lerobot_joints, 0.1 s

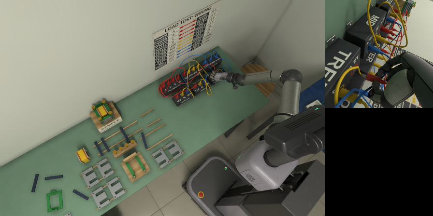R joints 112 63 18 91 -82 32 -63, 572 -347 83, 82 -31 -49, 40 91 9, 2, tips 13 27 90, 16 46 91, 5 38 53, -8 37 48. Torso joints 797. Base. Camera 224 436 1329, 28 -28 -92, -68 -73 1
{"j1.pos": 112.3, "j2.pos": 62.7, "j3.pos": 17.7, "j4.pos": 91.3, "j5.pos": -81.8, "j6.pos": 32.2, "j7.pos": -63.2, "grip.pos": 3, "thumb_x.pos": 12.8, "thumb_y.pos": 27.2, "thumb_z.pos": 89.9, "index_x.pos": 16.0, "index_y.pos": 46.3, "index_z.pos": 91.5, "middle_x.pos": 5.3, "middle_y.pos": 37.6, "middle_z.pos": 53.2, "ring_x.pos": -8.2, "ring_y.pos": 36.6, "ring_z.pos": 47.5, "t1.pos": 796.8, "forward.pos": 0.0, "left.pos": 0.0, "turn_left.pos": 0.0}

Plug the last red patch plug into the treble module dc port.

{"j1.pos": 111.4, "j2.pos": 62.3, "j3.pos": 17.9, "j4.pos": 90.9, "j5.pos": -81.4, "j6.pos": 32.8, "j7.pos": -63.4, "grip.pos": 0, "thumb_x.pos": 14.8, "thumb_y.pos": 32.2, "thumb_z.pos": 88.9, "index_x.pos": 16.7, "index_y.pos": 42.0, "index_z.pos": 88.8, "middle_x.pos": 5.3, "middle_y.pos": 37.6, "middle_z.pos": 53.3, "ring_x.pos": -8.2, "ring_y.pos": 35.6, "ring_z.pos": 47.5, "t1.pos": 796.8, "forward.pos": -0.1, "left.pos": -0.1, "turn_left.pos": 0.0}
